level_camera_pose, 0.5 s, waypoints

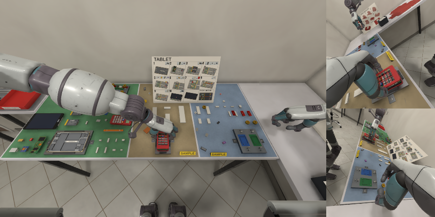R 579 529 291, 0 100 1, -90 -1 43, 12, tips 24 35 133, 26 80 135, 9 54 93. L 1 602 273, 0 100 1, -100 0 -2, 58, tips 22 -17 153, 30 -95 154, 6 -96 154. Base. Head 0 53. Camera 665, 0 80 61, 100 0 0
R645632323500600501410499543012t500500500i500500500m500500500 L500650318500600501400500498058t500500500i500500500m500500500 B500500500 E500500

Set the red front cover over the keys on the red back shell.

Rt500501500i500499500 L500654318500600500400500498043t500492499i500505499m500502500
